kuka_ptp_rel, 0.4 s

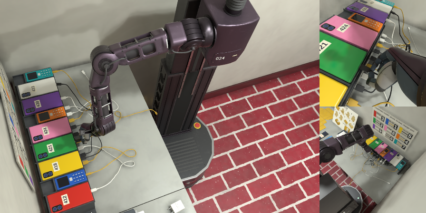R joints -16 85 -44 86 60 -55 -154, 155 -588 91, 27 -40 -88, -96 -8 -26, 0, tips 14 31 91, 16 45 93, 5 37 62, -8 34 56, -18 33 50. Torso joints 839. Base. Camera 826 -642 1450, -47 27 -84, 31 94 12

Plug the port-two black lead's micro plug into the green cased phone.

PTP_REL {A1 0.42, A2 -0.37, A3 0.23, A4 -1.76, A5 0.86, A6 0.19, A7 -1.99}
SET_thumb({thumb_x 0.9, thumb_y 8.7, thumb_z -5.5})
SET_index({index_x 1.7, index_y -7.4, index_z -5.2})
SET_middle({middle_x 0.1, middle_y 0.0, middle_z -3.9})
SET_ring({ring_x 0.1, ring_y -0.1, ring_z -3.3})
SET_little({little_x 0.9, little_y 0.1, little_z -2.2})
